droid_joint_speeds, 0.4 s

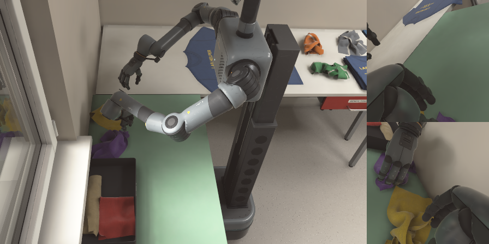R joints 12 70 -39 123 48 -44 18, 499 -215 935, 0 1 -100, 82 58 1, 40, tips 17 18 123, 26 75 125, 6 75 125, -15 75 121. L joints 52 26 -64 71 96 -66 -75, 524 -11 843, 0 -1 -100, 42 91 -1, 23, tips 15 -26 123, 25 -66 126, 6 -66 125, -14 -67 122. Torso joints 755. Base. Camera 455 1203 2133, -12 -69 -72, -99 9 8

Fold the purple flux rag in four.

[0.00, 0.00, 0.00, 0.00, 0.00, 0.00, 0.00, 0.58, 0.000, 0.000, 0.000, 0.000, 0.000, 0.000, 0.000, 0.000, 0.000, 0.000, 0.000, 0.000, -0.06, 0.06, -0.08, 0.13, -0.13, 0.34, 0.42, 0.61, 0.003, 0.000, 0.000, 0.001, -0.009, -0.002, 0.000, -0.005, -0.001, -0.001, 0.000, -0.003, 0.002, 0.000, 0.000, 0.000]
